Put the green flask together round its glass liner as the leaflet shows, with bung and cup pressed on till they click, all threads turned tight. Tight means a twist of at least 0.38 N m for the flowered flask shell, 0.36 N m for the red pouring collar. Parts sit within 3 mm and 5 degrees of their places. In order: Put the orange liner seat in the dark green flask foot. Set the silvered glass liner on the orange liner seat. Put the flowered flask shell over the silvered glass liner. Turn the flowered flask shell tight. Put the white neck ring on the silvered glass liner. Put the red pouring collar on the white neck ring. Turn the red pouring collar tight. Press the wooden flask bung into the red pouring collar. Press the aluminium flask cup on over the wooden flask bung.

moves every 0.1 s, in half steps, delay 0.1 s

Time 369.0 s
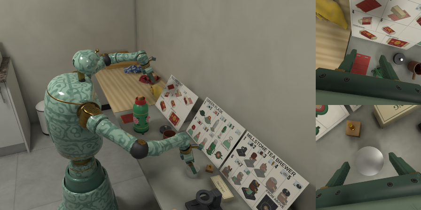C531 R556771527539592501502500400099e480700484 L490710696533593516545500410058e404674705

R500530502
R500530500
R500520498498500500500
R498510500
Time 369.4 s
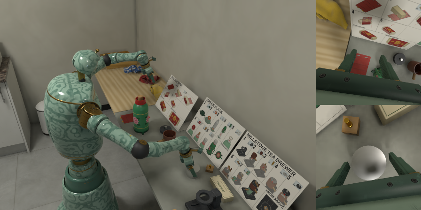C531 R557777527539592501502500400099e481702486 L490710696533593516545500410058e404674705

R498502502500500500500
hold
R500498500500500500460
R500498498500500500460
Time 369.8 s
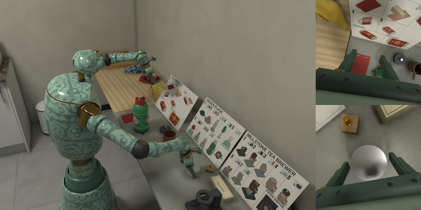C531 R557778527539592500502499400096e481703487 L490710696533593516545500410058e404674705

R500498500500500500460
R498500500500500500490
R498498500500500500490
R498498500500500500490
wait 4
R500484500
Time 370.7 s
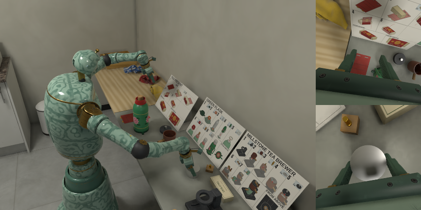C531 R557778527539592500502499400077e481703487 L490710696533593516545500410058e404674705

R497468504500498500500
R487446518500490500500
R474428532500484500500
R463422549500482500500
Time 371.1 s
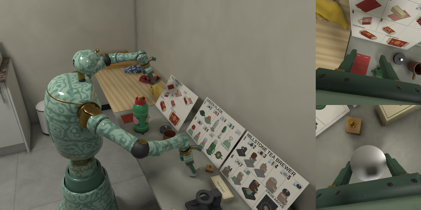C531 R555771529539592502505499400077e480700485 L490710696533593516545500410058e404674705

R455426559500480502500
R452430567500480502500
R450432569500480500500
R448434570500480500500
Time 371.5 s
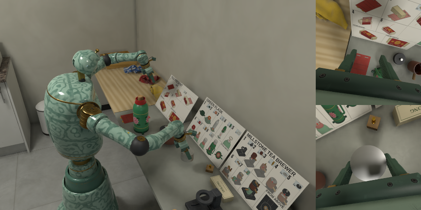C531 R547755542539592507520499402077e480693483 L490710696533593516545500411058e404674705

R445438572502480502500
R445440576502480502500
R445442576500480500500
R445442576500478500500
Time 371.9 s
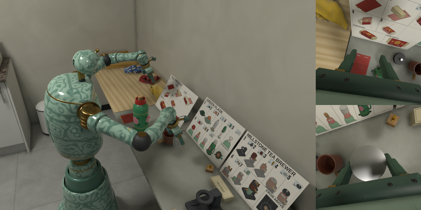C531 R534740560537592514536500407077e484687487 L490710696533593516545500411058e404674705

R445444576500478502500
R443444575500480502500e521468544
R443446575500480500500
R443448575500480500500
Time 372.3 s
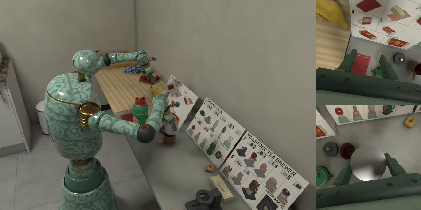C531 R523729575534592518548499413077e487683494 L490710696533593516545500411058e404674705

R442450577500480500500
R442450577502480500500
R442452577502480500500
R442454577500480500500
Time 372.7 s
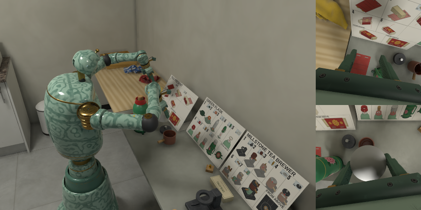C531 R509716594531592524563500422077e492675511 L490710696533593516545500411058e404674705

R440456577500480500500
R440456577502480500500
R440458579502480500500
R440462579500480500500
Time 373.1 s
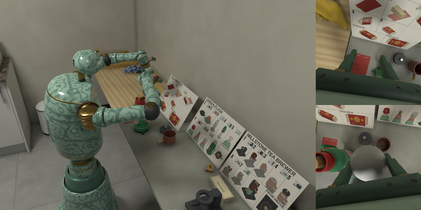C531 R496707612527592529574500433077e492668528 L490710696533593516545500411058e404674705

R438462581500480500500
R437468583502480500500
R438476581502480500500
R440492577502480500500
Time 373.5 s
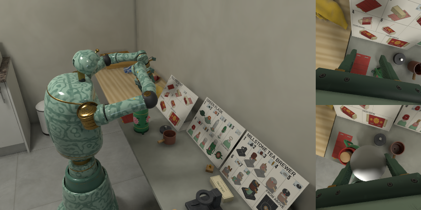C531 R482700630522592532583500445077e488663546 L490710696533593516545500411058e404674705

R446506570502482500500
R464518545502486500500
R484524520502492498500
R497516504
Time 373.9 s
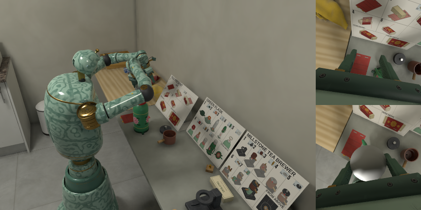C531 R473701642518592534589500455077e484664556 L490710696533593516545500411058e404674705

R498506500500498500500
R498500500
hold
R500498498
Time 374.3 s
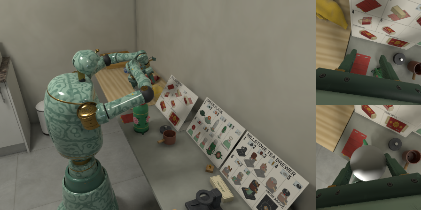C531 R472703643517592535590500456077e484665556 L490710696533593516545500410058e404674705

hold
R500498498
R500498498
hold
R500498498
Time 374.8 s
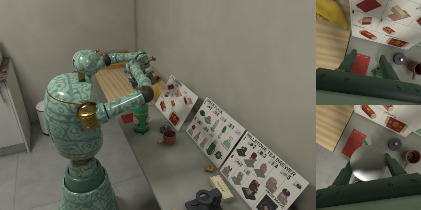C531 R473703643517592535590500456077e485665556 L490710696533593516545500410058e404674705

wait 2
R498512500
R498528500
R498538500
R496542499
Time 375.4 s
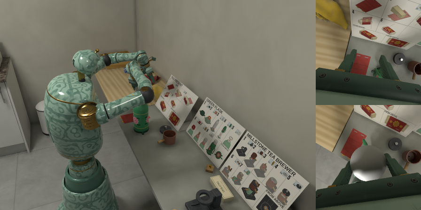C531 R473708643517592535590499456077e485668556 L490710696533593516545500410058e404674705

R498538498
R498532498
R498526500
R498526500
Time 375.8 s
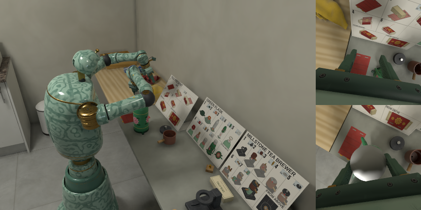C531 R473715643518592535590499456077e486672556 L490710696533593516545500410058e404674705

R498522500
R500518500
R500522498
R500528498
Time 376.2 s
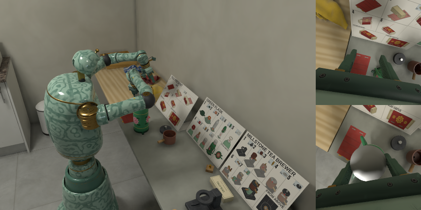C531 R473719643518592536590499456077e486675556 L490710696533593516545500410058e404674705

R500528500
R500528500
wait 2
R500520500
R500512500
